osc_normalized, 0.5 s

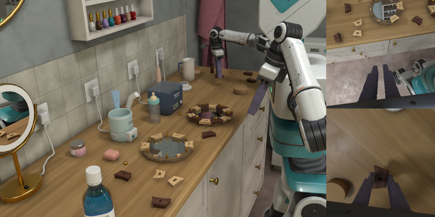R 392 -667 71, -9 -3 -100, 30 -96 0, 33. L 227 299 270, 31 -9 -94, -28 -96 0, 14. Base. Camera 276 1338 715, 21 -90 -39, -98 -21 -5

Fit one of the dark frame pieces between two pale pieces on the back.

[0.120, 0.398, 0.044, 0.015, -0.024, 0.567, 0.60, 0.000, 0.000, 0.000, 0.000, 0.000, 0.000, 0.78, 0.000, 0.000, 0.000]
